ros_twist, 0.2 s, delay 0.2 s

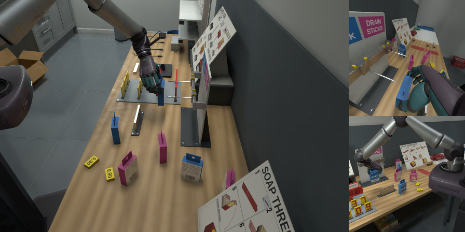R 635 94 177, 42 -17 -89, -36 -93 1, 65, tips 15 7 125, 21 87 125, 4 87 126, -12 81 122, -28 83 110. Camera 382 -717 702, 29 72 -63, 94 -34 4

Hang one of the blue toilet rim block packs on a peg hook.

twist: {linear: {x: 0.003, y: 0.000, z: -0.001}, angular: {x: 0.00, y: 0.00, z: 0.00}}
gripper: {position: 0.050}
thumb: {thumb_x: 0.000, thumb_y: 0.000, thumb_z: 0.000}
index: {index_x: 0.000, index_y: 0.000, index_z: 0.000}
middle: {middle_x: 0.000, middle_y: 0.000, middle_z: 0.000}
ring: {ring_x: 0.000, ring_y: 0.000, ring_z: 0.000}
little: {little_x: 0.000, little_y: 0.000, little_z: 0.000}
